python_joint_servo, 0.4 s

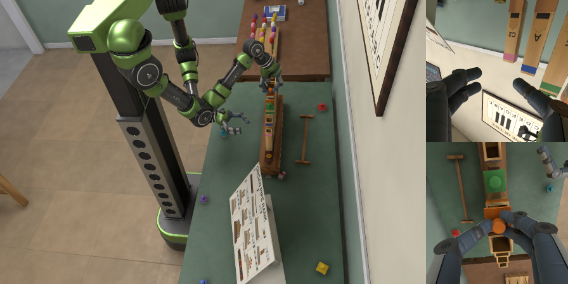R joints -46 21 100 -27 -92 -142, 484 125 351, -2 0 -100, -100 0 2, 8, tips 0 -13 145, 12 12 146, -12 11 146. L joints -73 -24 89 -95 -84 27, 359 1 240, 86 -51 5, 51 86 0, 43, tips 0 31 145, 12 -29 146, -12 -29 146. Torso joints 783. Base. Camera 583 -1117 1481, -21 62 -76, 98 16 -14
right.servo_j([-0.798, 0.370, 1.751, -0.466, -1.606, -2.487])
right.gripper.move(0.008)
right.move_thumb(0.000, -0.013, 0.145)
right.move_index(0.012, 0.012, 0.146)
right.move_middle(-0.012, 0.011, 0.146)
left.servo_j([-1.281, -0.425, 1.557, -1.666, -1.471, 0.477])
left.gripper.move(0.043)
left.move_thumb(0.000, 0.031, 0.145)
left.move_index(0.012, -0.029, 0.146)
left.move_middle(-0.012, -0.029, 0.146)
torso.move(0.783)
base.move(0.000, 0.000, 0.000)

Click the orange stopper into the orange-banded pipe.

right.servo_j([-0.798, 0.362, 1.735, -0.466, -1.585, -2.477])
right.gripper.move(0.000)
right.move_thumb(0.000, -0.004, 0.141)
right.move_index(0.012, 0.004, 0.143)
right.move_middle(-0.012, 0.005, 0.143)
left.gripper.move(0.044)
